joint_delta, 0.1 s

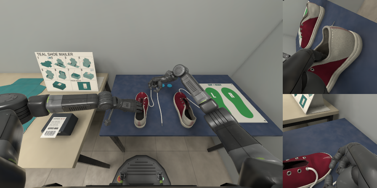R joints 55 23 -39 71 79 -75 -6, 551 -77 115, -35 34 -87, 74 68 -3, 5, tips 17 32 106, 18 62 108, 6 44 74, -10 40 66, -21 39 60. L joints 79 45 -102 113 64 -31 -27, 433 63 55, 42 -4 -91, 9 100 0, 96, tips 15 13 123, 21 -106 124, 4 -106 125, -13 -107 122, -28 -105 102. Torso joints 275. Base. Head 0 46. Camera 100 0 602, 66 0 -76, 0 -100 0

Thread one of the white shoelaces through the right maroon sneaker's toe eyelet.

R470483513484507526559501i500500500m500500500r500500500l500500500 L500500500500500500500500t500500500i500499500m499500500r500500500l500500500 B500500500
